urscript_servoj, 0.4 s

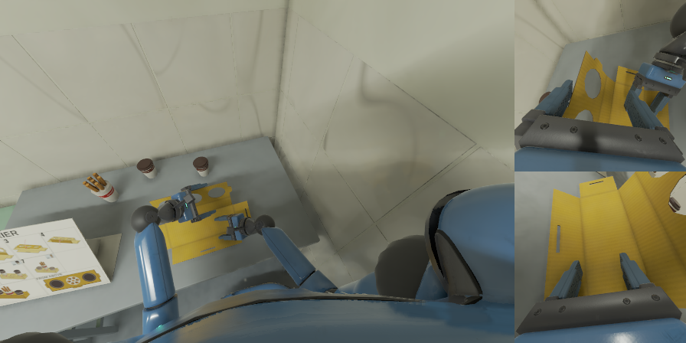R joints -23 -9 94 50 -49 72, 421 71 890, 33 77 -54, 82 5 58, 67. L joints 5 -6 122 45 -84 90, 478 91 1050, 46 -67 -59, -85 -14 -51, 94. Torso joints 776. Base. Camera 99 -17 1693, 58 -13 -80, -22 -98 0
servoj([-0.4071, -0.1588, 1.6396, 0.8677, -0.8534, 1.2556]) # right
rq_move(72) # right
servoj([0.0820, -0.1129, 2.1335, 0.7856, -1.4622, 1.5655]) # left
rq_move(0) # left
set_torso([0.776])
set_base([0.000, 0.000, 0.0000])

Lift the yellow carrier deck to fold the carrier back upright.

servoj([-0.3750, -0.0543, 1.5450, 0.8112, -1.0404, 1.4437]) # right
rq_move(65) # right
servoj([0.0849, -0.1999, 2.1602, 0.7952, -1.4191, 1.5091]) # left
set_torso([0.775])
set_base([0.000, 0.000, 0.0001])
